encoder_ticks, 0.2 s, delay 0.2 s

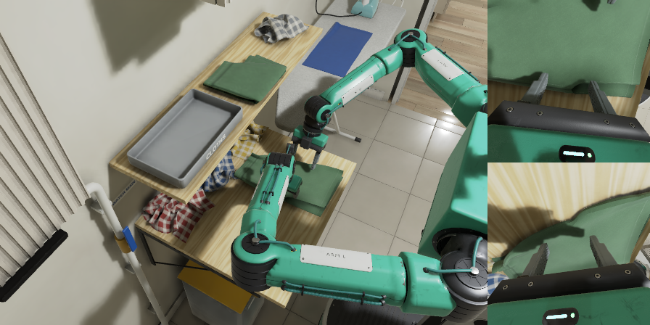R joints 88 46 -107 107 -87 57 -31, 551 -159 42, 1 31 -95, -100 2 0, 70. L joints 88 23 -106 98 90 -56 -17, 553 -16 42, 0 -31 -95, -100 2 0, 70. Torso joints 669. Base. Camera 285 716 1110, 32 -55 -77, -87 -50 -1
3050,2571,831,3261,1054,2697,1696,70,3048,2309,839,3167,3076,1413,1857,70,669,0,0,2048

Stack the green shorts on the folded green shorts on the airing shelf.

3051,2571,831,3262,1053,2697,1696,70,3047,2306,840,3163,3076,1412,1858,70,669,0,0,2048
